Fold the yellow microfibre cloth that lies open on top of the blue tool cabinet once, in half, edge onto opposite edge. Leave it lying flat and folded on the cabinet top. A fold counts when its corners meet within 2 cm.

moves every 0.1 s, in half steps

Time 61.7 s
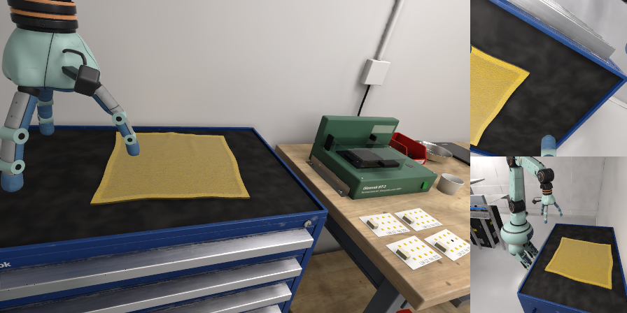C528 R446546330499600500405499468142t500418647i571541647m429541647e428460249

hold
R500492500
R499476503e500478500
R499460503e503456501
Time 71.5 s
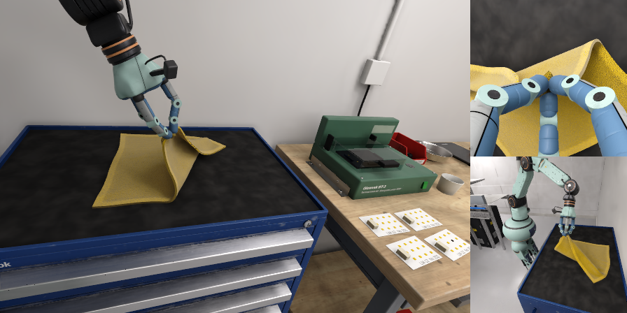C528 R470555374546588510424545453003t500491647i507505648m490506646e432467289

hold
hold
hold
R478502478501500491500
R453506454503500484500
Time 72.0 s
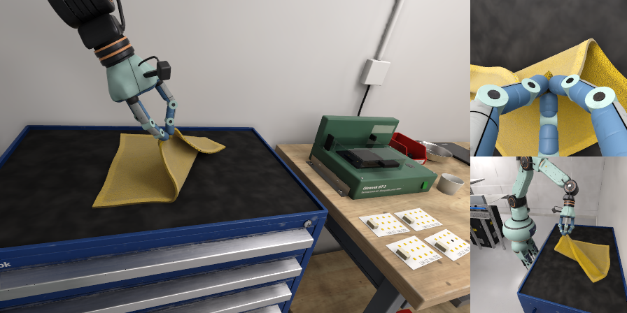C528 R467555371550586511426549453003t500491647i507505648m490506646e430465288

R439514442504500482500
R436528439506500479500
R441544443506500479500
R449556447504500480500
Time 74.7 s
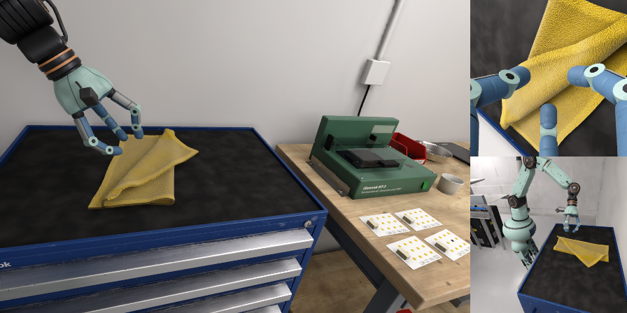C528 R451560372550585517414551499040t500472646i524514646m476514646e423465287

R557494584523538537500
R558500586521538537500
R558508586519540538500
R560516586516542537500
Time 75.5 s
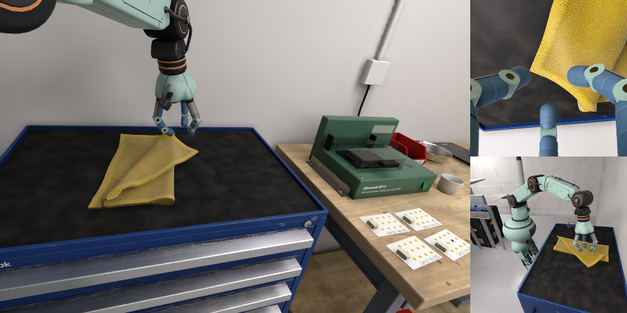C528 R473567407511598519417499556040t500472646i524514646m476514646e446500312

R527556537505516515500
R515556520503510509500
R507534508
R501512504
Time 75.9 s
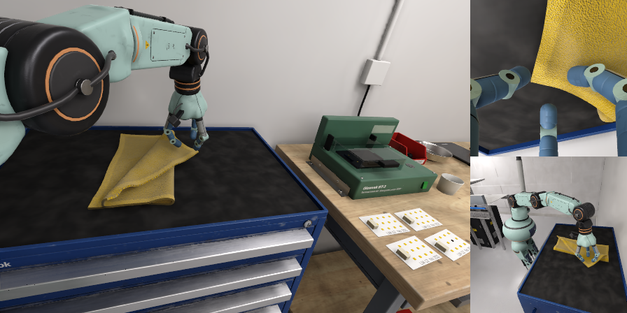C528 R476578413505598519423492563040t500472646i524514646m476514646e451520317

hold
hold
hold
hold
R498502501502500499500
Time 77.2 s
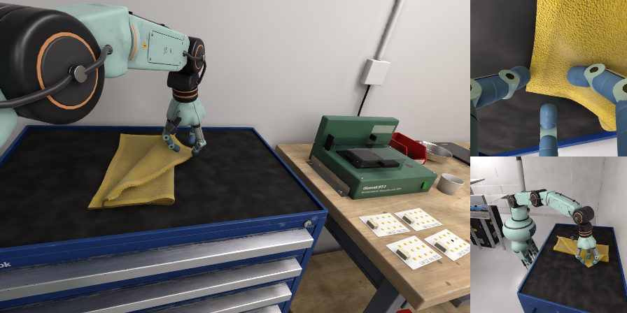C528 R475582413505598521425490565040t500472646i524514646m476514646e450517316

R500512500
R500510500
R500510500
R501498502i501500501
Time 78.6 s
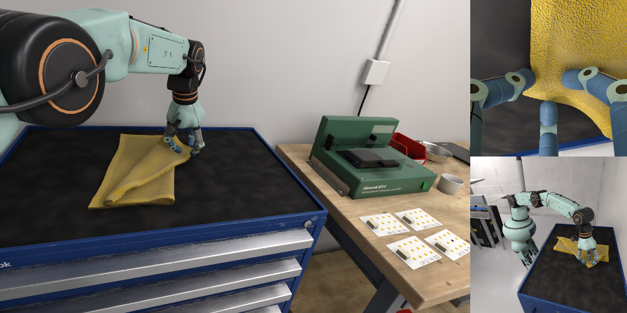C528 R475583413505598521425490565028t500478646i519511646m480512646e450518316

R502506499t500505500i497498500m504498500
Rt500505500i497498501m504497500
Rt500505500m504497500
R501504502t500505500i498498501m504497500
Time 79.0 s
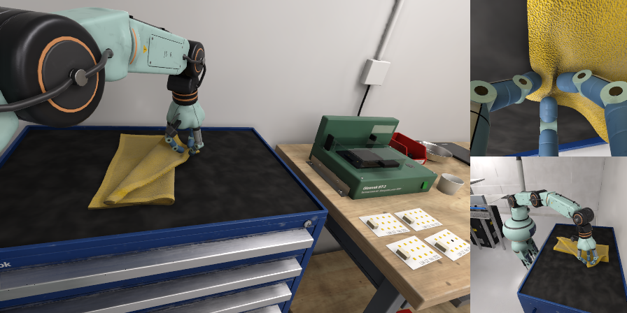C528 R475583413505598521425490565017t500485647i514509646m484509647e450517316

R501506502t500505500i497498501m504498500
Rt500505500i497498501m504498500
Rt500505500i498498501m504498500
R503506501t500505500i498497501m504497500
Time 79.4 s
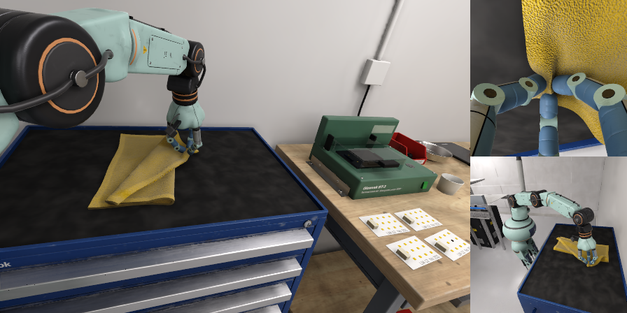C528 R475584413505598521425490565009t500489647i510507646m488507647e450518316

Rt500506500i497497501m505497500
R501508502t500502499i499497500m506496499
Ri501499500m507496499
R501508502t500505498i498497499m504497498
Rt500511496i491494496m510494494
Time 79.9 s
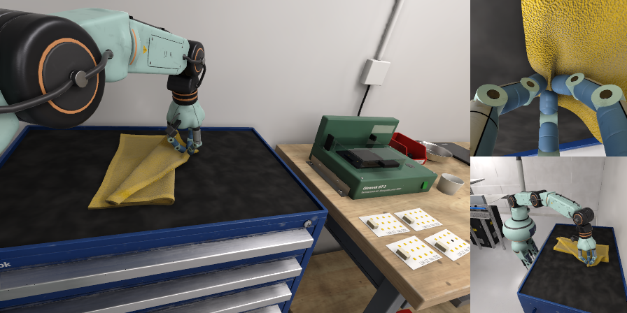C528 R475583413505598521425490565005t500491648i509507647m490506648e450518316

Rt500516492i485490491m516491489
Rt500518490i482488488m519488486
Rm519488487
hold
hold
R501508502
hold
Ri483488489
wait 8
R498486501501508496500
R494462500499518492500
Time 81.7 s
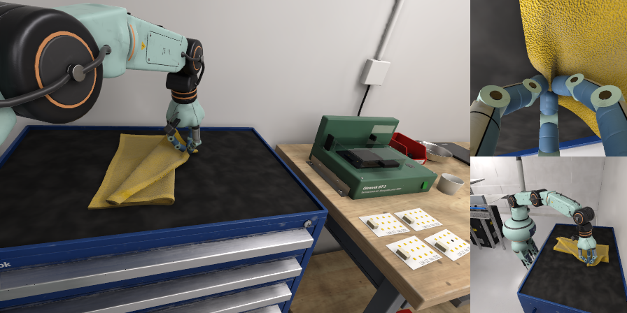C528 R475581413508597521427491568004t500492648i508507647m491506648e450516316

R480438498500526487500t500516491
R467426494501530485500
R455428492504530482500
R448438494504530482500
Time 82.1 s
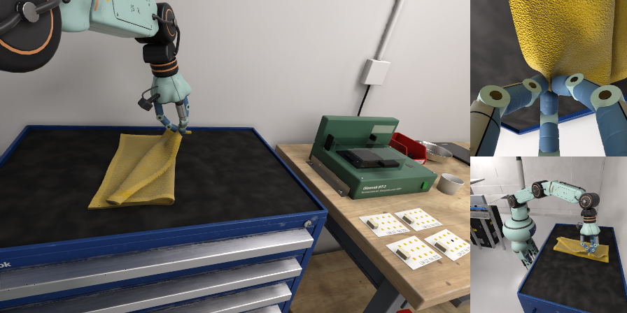C528 R468567412524595520443497582004t500492648i508507647m491506648e442505314

R442452498505528484500
R448470500506522485500
R468486500503512491500
R489496499
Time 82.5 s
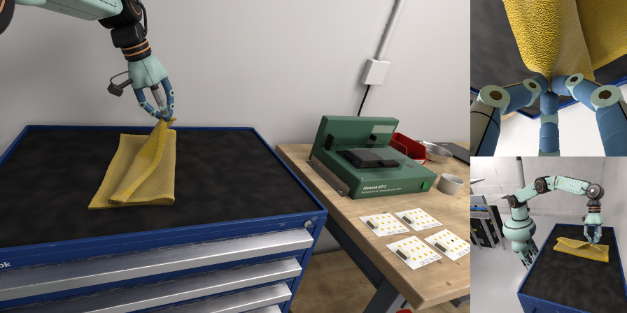C528 R459561411534592519454499589004t500492648i508507647m491506648e433500313

R500502500500502500500
hold
R500500500
hold
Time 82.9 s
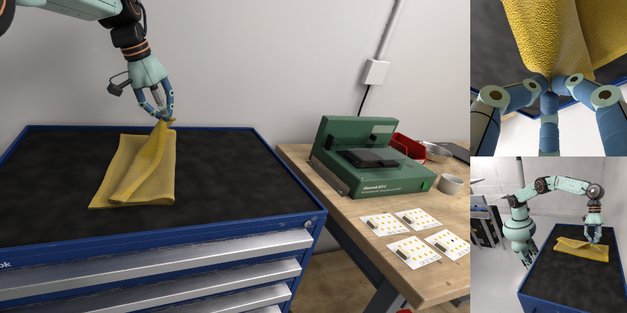C528 R459561411534592519455499589004t500492648i508507647m491506648e432500314

hold
hold
hold
R474490504504506494500
R448482509511512488500
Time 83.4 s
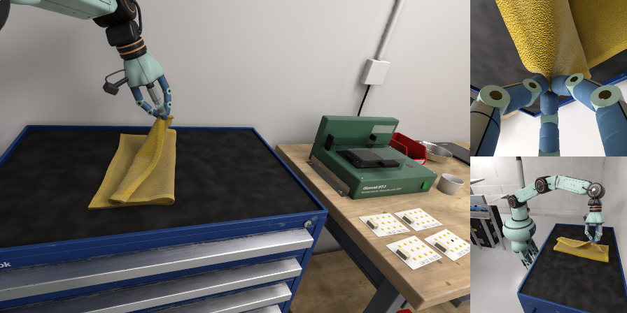C528 R456559412537591520458498591004t500492648i508507647m491506648e431500313

R430496512515518482500
R425518514519522481500
R427538514521522480500
R434548511523520480500
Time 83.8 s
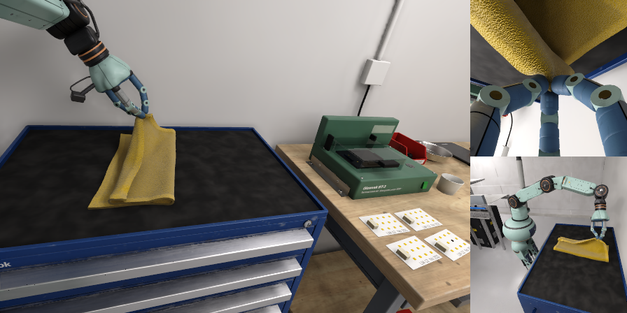C528 R443563414551583524470491595003t500492648i509506647m492506648e419501314

R442558511523520480500
R453564509523518482500
R468556506521514487500
R482542502516510491500
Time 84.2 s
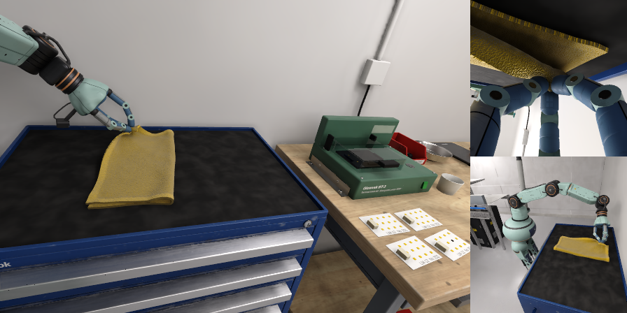C528 R433575416564571529481478596003t500492648i509506647m492506648e410511316

R492522501509506495500
hold
hold
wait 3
Rt500512493i486491491m514491490
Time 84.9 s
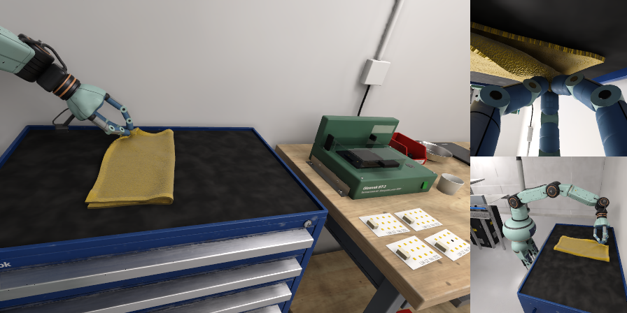C528 R432578416567568530483475595003t500492648i509506647m492506648e408513316

R499500498t500495498i501499497m499499496
R497498499t500477499i518509500m481510499
R495494497t500471500i524513501m475513500
R487486494t500475500i523513502m477513501
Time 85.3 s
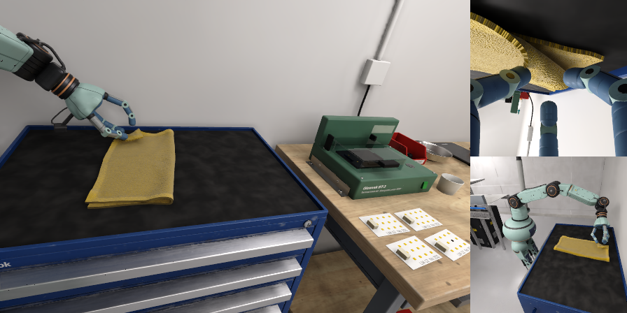C528 R432577416567568530483475595045t500468647i525515647m474515647e408512316

R475476489t500488499i513507500m488507500
R461456483497500505500t500497500i505503500
R450438476494500513500
R458430468490502522500
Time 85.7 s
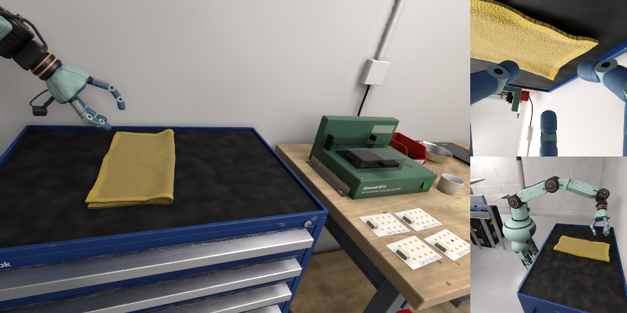C528 R423567411562573528484477596061t500461647i534519647m467519647e405505313

R470428461487502530500
R483426455485500532500
R491426448485500532500
R498424442484502535500
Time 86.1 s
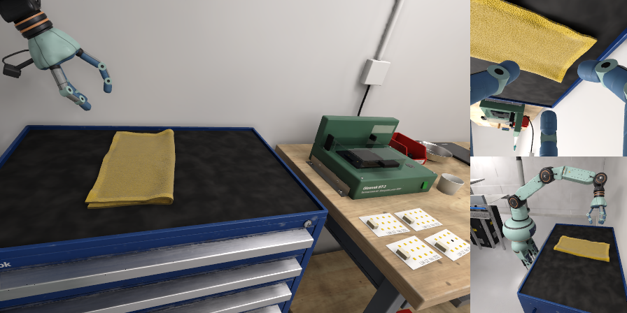C528 R418551401544588520489483598061t500461647i534519647m467519647e409489306

R501426441485502532500
R506436448488500527500
R507454458490500522500
R505476477
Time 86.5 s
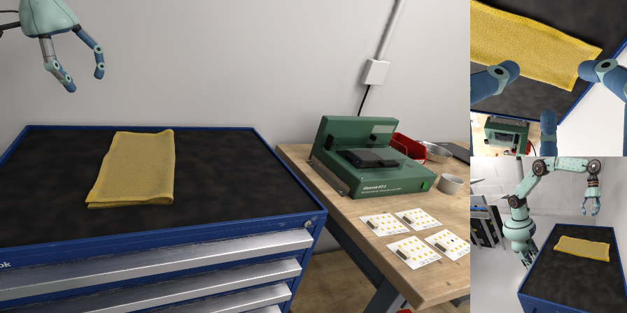C528 R419539390527596513492489599061t500461647i534519647m467519647e415476298

hold
R500502500498500501500
hold
hold
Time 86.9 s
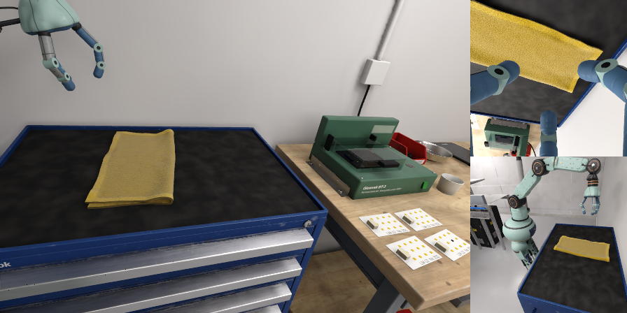C528 R419539390526596512492490599061t500461647i534519647m467519647e416476297

hold
hold
hold
hold
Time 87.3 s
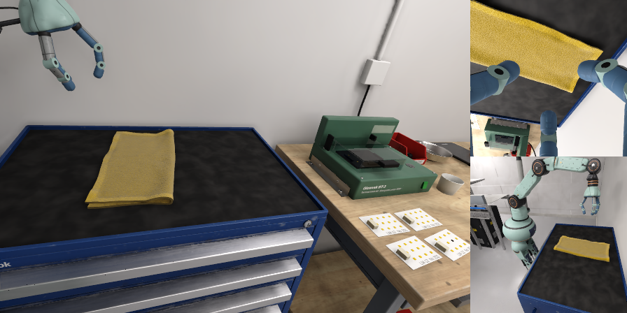C528 R419539390526596512492490599061t500461647i534519647m467519647e416476297

hold
hold
hold
hold
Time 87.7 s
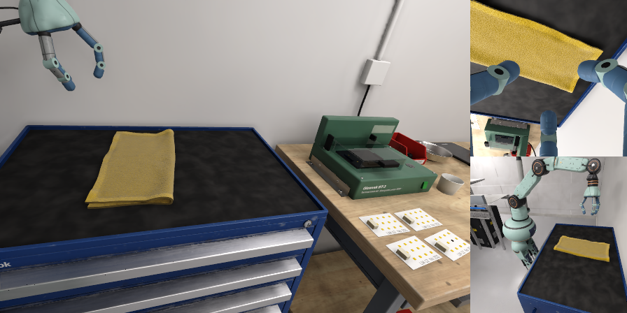C528 R419539390526596512492490599061t500461647i534519647m467519647e416476297

done
